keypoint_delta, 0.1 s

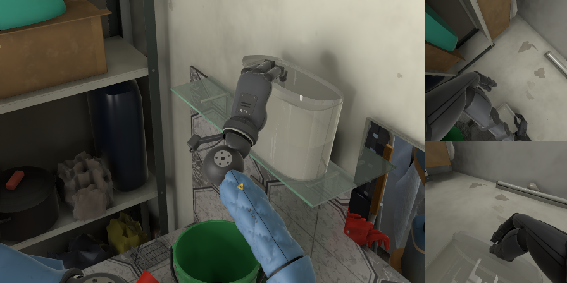R 110 452 898, 52 14 84, 4 -99 14, 0, tips 17 40 123, 24 56 124, 6 54 124, -13 53 120. L -440 370 860, 98 -4 -20, -20 6 -98, 96, tips 17 13 122, 29 -106 124, 6 -107 125, -18 -107 121. Camera 2237, 0 56 83, 100 0 0

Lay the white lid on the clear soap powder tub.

R501483503497531492500532496t505535481i498479490m500489494r501496498 L500500500499500501499500501
